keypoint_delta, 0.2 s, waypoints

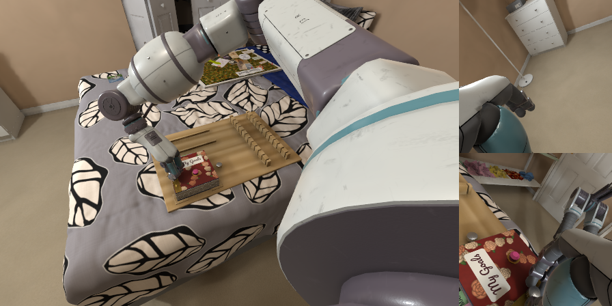R -195 525 442, 2 100 1, 77 -1 -64, 11, tips 21 42 153, 34 75 154, 8 72 154. L -712 222 -62, 0 100 0, 87 0 -50, 119, tips 22 14 152, 30 -130 154, 6 -130 154. Base. Head -60 45. Camera 1296, 0 71 71, 100 0 0

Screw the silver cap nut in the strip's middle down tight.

R503500503515500497480500499t502512497i499493498m500495498 L500500499 B500500500 E501500
